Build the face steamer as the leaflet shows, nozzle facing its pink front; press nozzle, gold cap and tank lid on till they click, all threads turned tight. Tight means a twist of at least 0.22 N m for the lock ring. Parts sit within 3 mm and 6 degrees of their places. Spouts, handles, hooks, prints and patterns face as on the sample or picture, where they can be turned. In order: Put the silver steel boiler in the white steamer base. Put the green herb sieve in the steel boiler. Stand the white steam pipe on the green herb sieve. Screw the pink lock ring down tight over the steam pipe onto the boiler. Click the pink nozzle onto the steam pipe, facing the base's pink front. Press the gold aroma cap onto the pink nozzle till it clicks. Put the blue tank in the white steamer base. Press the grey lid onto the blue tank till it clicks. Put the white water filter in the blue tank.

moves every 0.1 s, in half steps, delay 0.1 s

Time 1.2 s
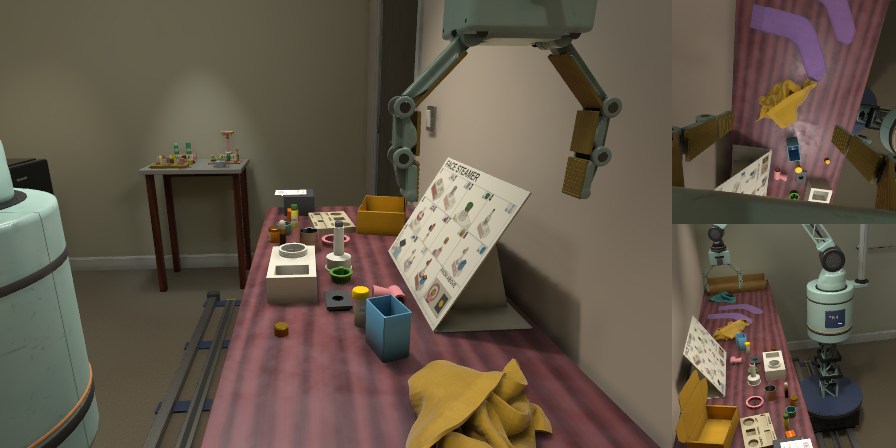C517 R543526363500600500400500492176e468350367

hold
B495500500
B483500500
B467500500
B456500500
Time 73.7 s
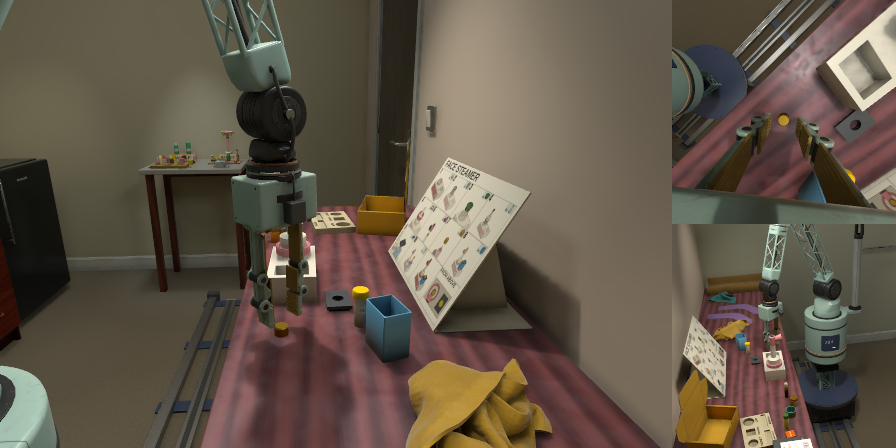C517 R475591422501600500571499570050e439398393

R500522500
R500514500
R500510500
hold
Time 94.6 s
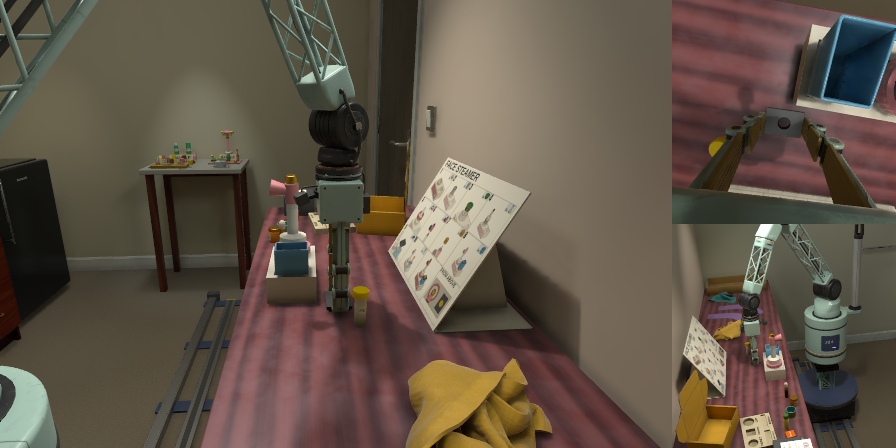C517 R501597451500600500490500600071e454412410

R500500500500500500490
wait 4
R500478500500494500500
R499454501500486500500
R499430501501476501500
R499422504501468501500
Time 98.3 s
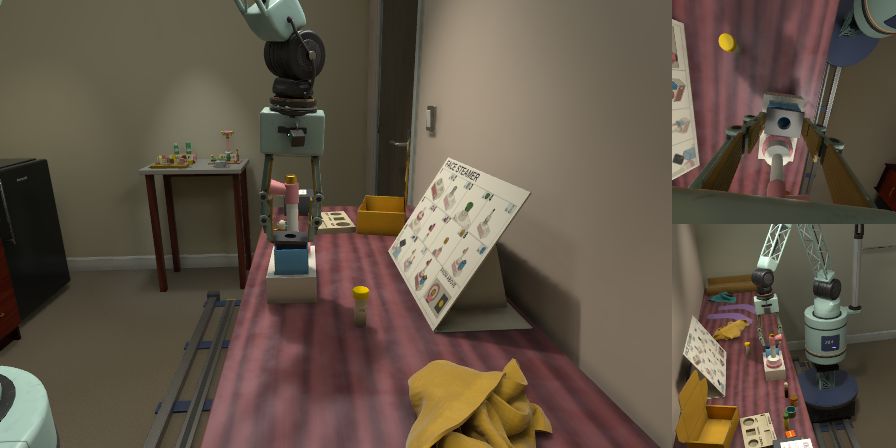C517 R476566462494600507400495494071e427394396

R500508500
R501508499
R501506499
R503504497
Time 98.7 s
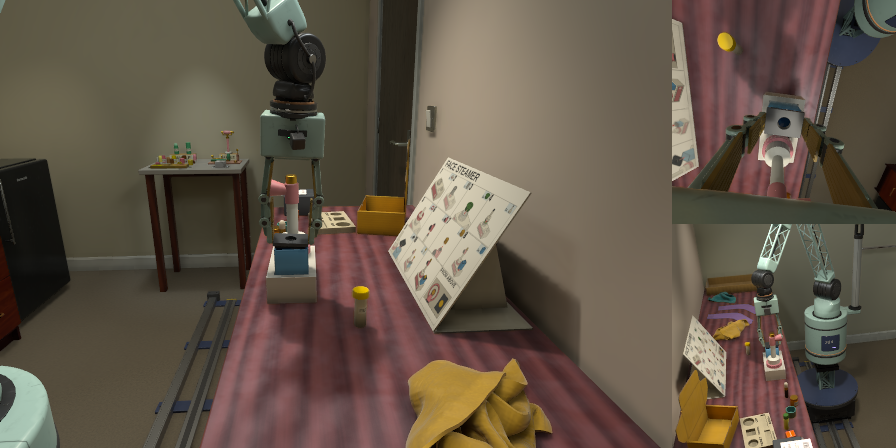C517 R476567462494600507400495494071e428395397

R503504497
R503504497499498499500
R500504500494498494500
R497504503490500493500
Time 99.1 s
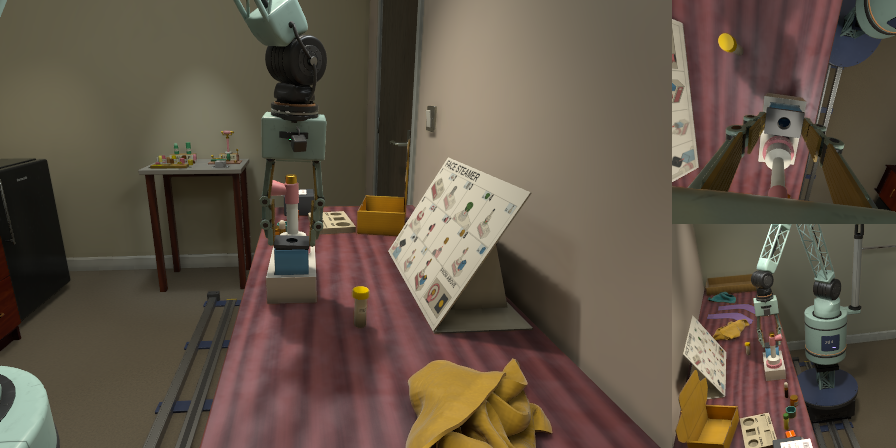C517 R477568461495600506400496493071e428395398

R496506504487500490500
R497508503
R497510503497500497500
R499512499
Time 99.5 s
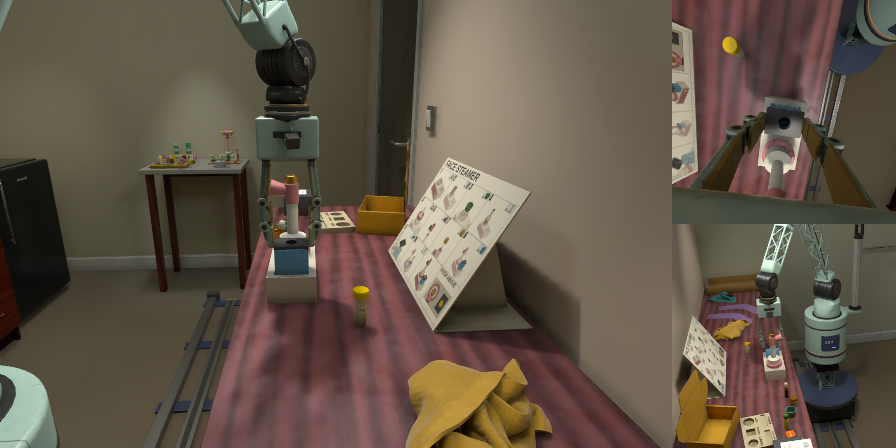C517 R476569462500600500400500493071e427396401

R499516499
R499520499
R499522499
hold
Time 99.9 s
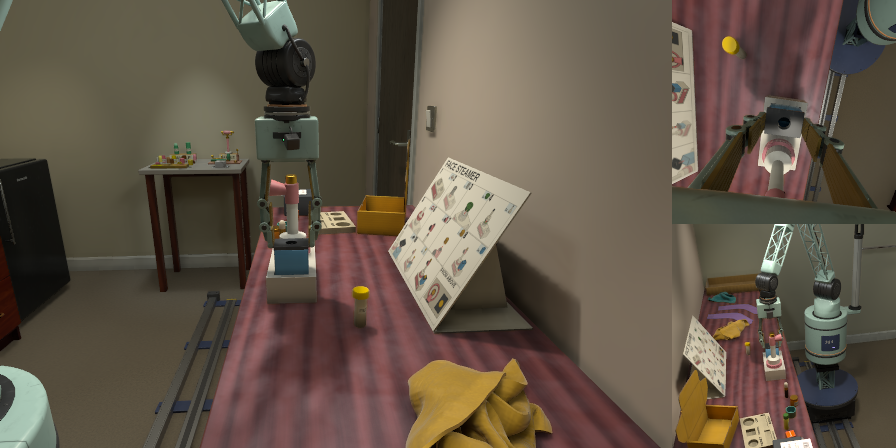C517 R476569462500600500400500493071e427396402

hold
R499512499
R499502499500500500517
R499500499
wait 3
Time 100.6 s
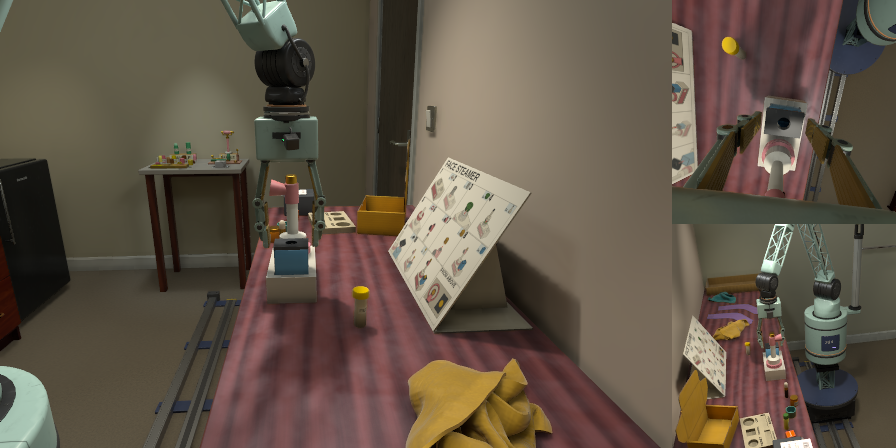C517 R476569462500600500400500493089e427396401

hold
R501496499
R504480496
R514464489500500500467
R538464467
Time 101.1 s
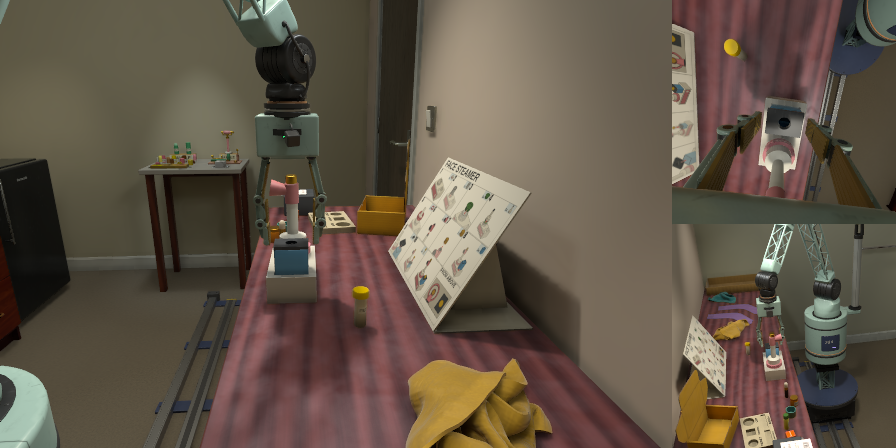C517 R477567461500600500400500493089e426395400

R565480443
R579502429
R582518426
R583528428
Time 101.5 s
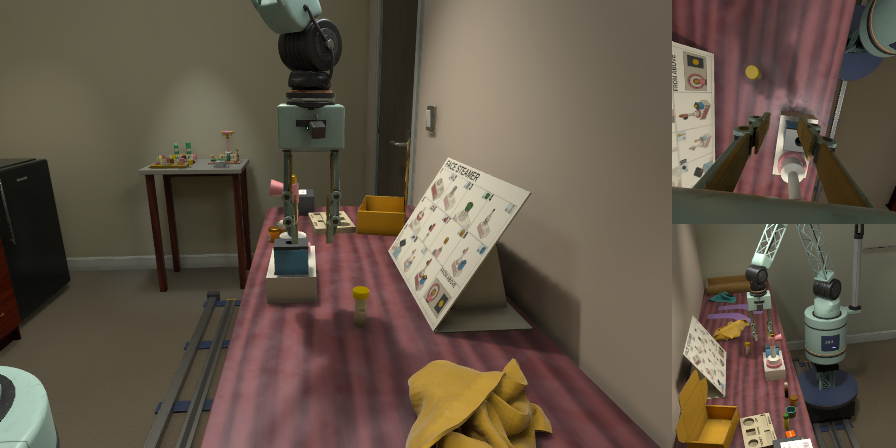C517 R492564448499600501400499493056e432394392

R582532429
R572532436497498497500
R562534443
R545532460
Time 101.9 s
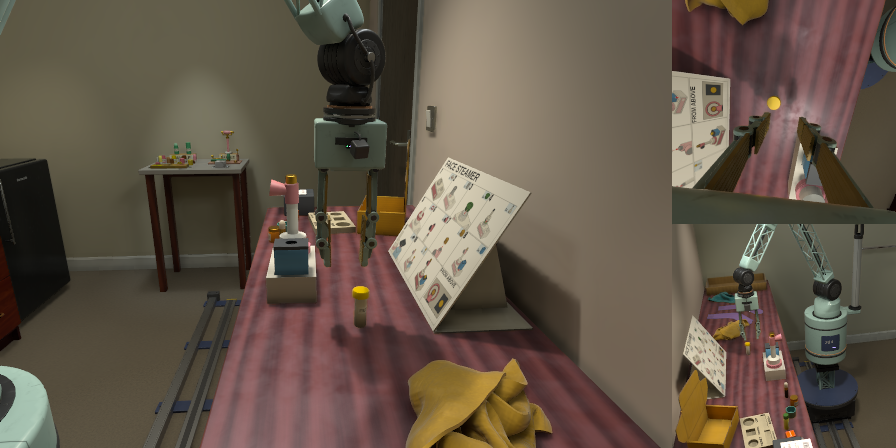C517 R507571434498600502400498492056e444398388

R528526474
R513520487
R507516496
R503508500
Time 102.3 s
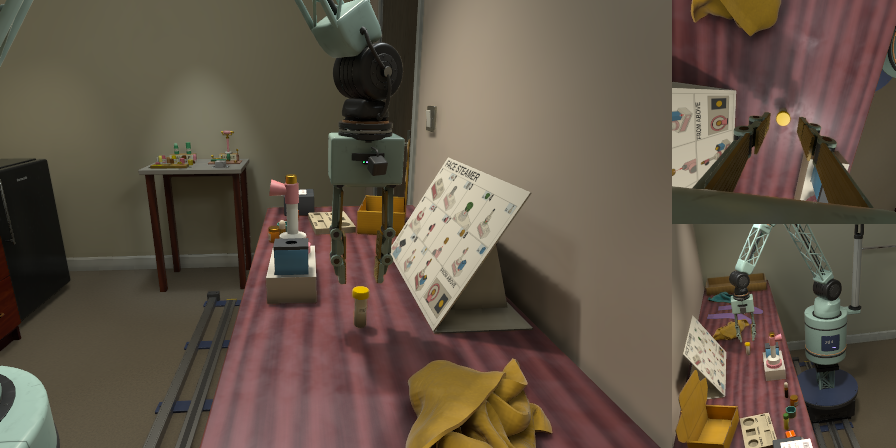C517 R511575430499600501400499493056e448400389

hold
hold
hold
R500516500
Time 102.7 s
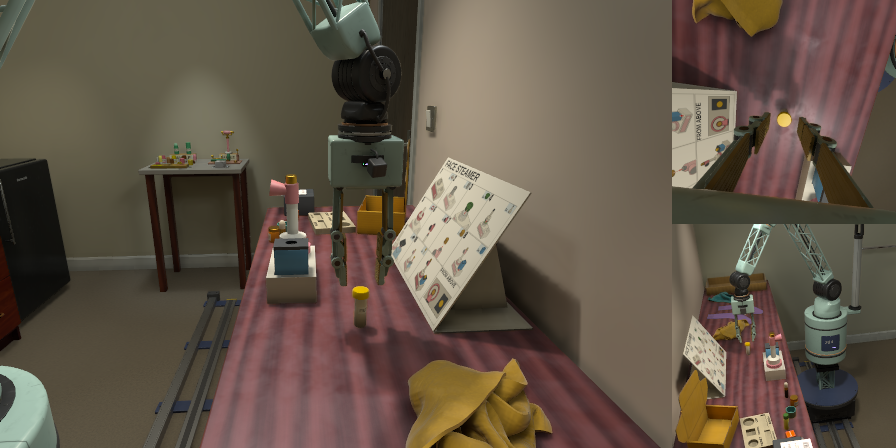C517 R511576430500600500400500492056e448400389

R500528500
R500532500
R499522499
R500514500
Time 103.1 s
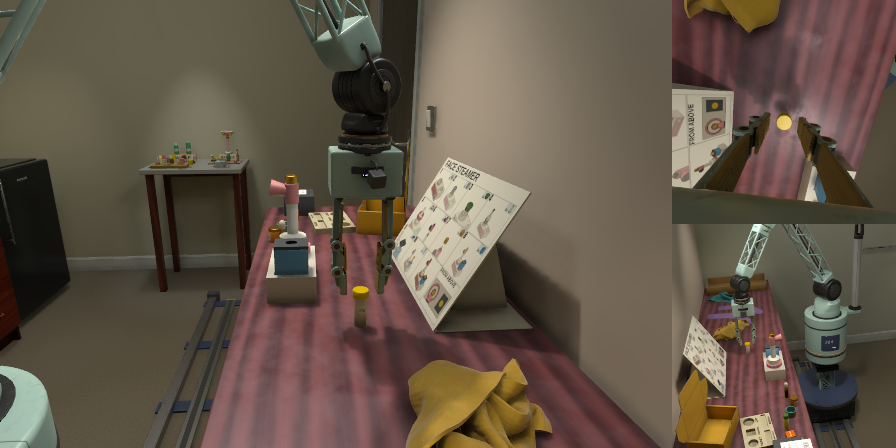C517 R511581430500600500400500492056e451402391

R500508500
hold
hold
R500500500500500500460
R500500500500500500460
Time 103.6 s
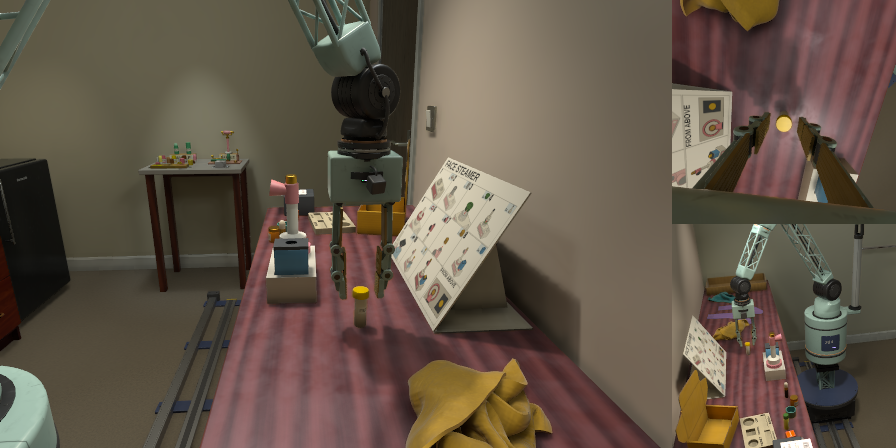C517 R511582430500600500400500492056e452403392

R500500500500500500460
hold
hold
R500500500500500500460
R500500500500500500464
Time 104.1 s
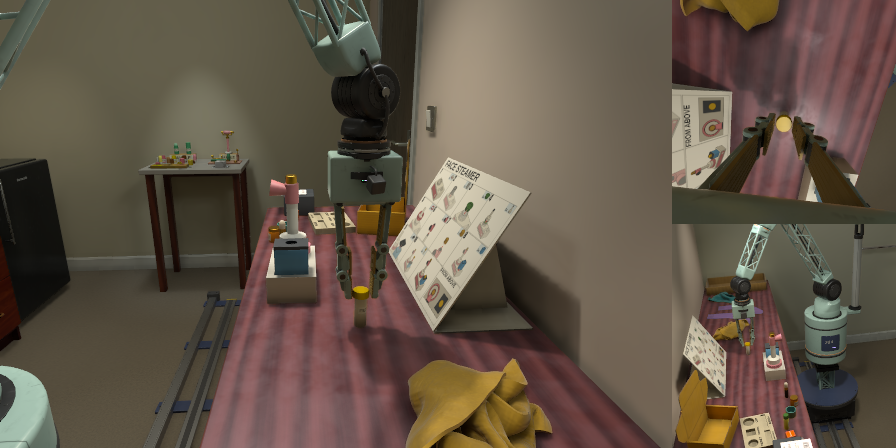C517 R511582430500600500400500492031e452403392

hold
hold
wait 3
R499478501
R496452504
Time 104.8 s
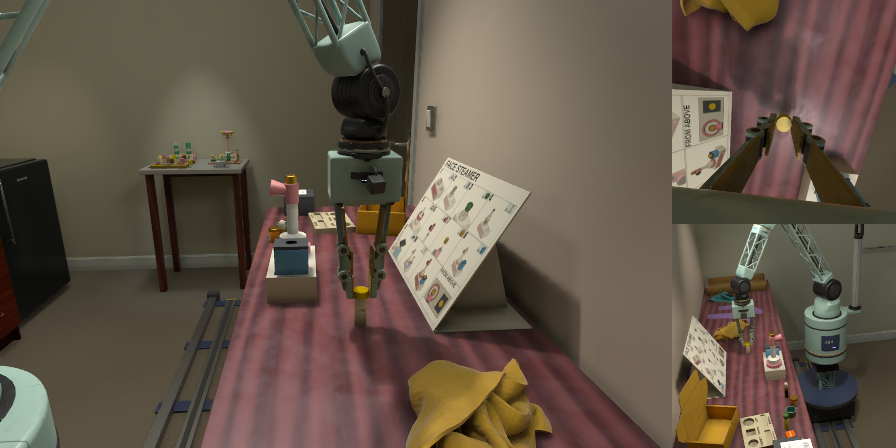C517 R511582430500600500400500492030e451402391

R486422511
R475410523
R458408537
R446416548
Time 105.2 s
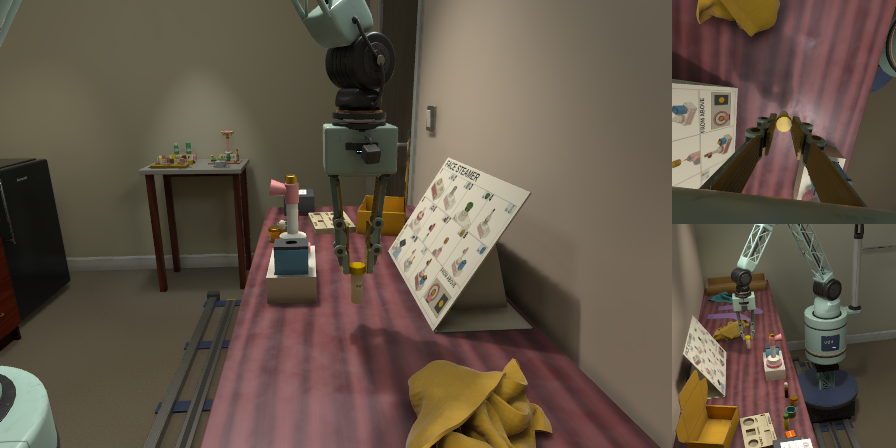C517 R508568433501600501400501492030e442397387

R437432558
R428442564500502503500
R422452570
R421460571
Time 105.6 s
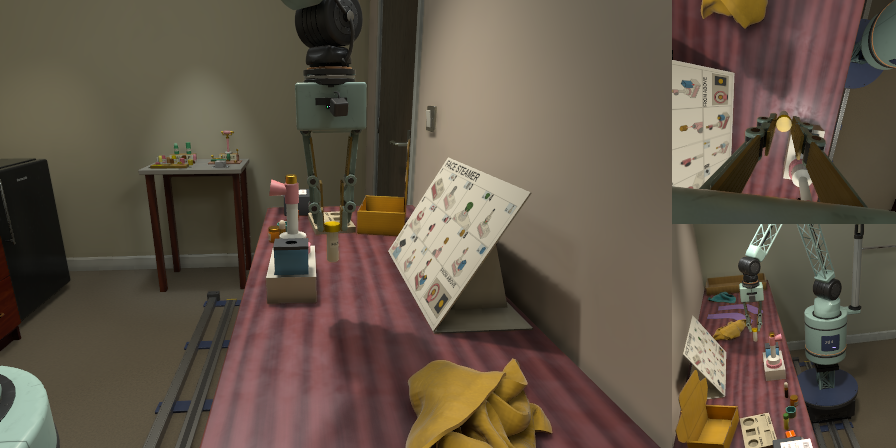C517 R494551446502600499400502494030e424390386

R424474568
R431488561
R449504545
R469516528
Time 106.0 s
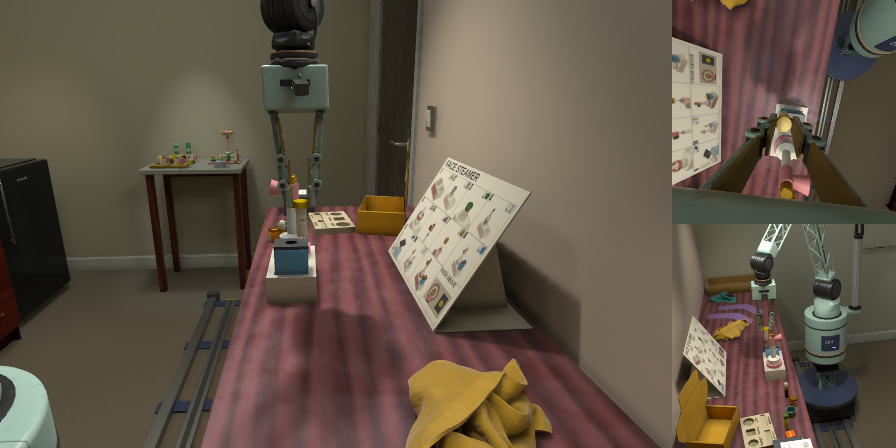C517 R479546459502600499400502494030e417389389

R487522513
R494518503
hold
hold
